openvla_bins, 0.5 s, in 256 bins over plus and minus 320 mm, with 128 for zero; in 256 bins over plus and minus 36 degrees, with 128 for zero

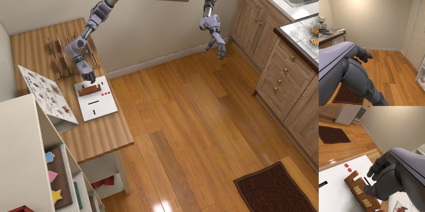R -445 -168 1730, 6 75 66, 69 45 -57, 20, tips 15 29 124, 22 64 125, 5 64 126, -11 40 66, -27 38 59. L 338 -330 1690, -36 90 25, -65 -43 63, 96, tips 15 12 123, 26 -105 124, 5 -106 125, -16 -106 122, -40 -102 103. Base. Camera 1425, -1 -58 -81

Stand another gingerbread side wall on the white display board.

136 117 129 104 82 84 54 128 128 128 128 128 128 128 128 128 128 128 128 128 128 128 128 128 128 128 128 128 255 128 128 128 128 128 128 128 128 128 128 128 128 128 128 128 128 128 128
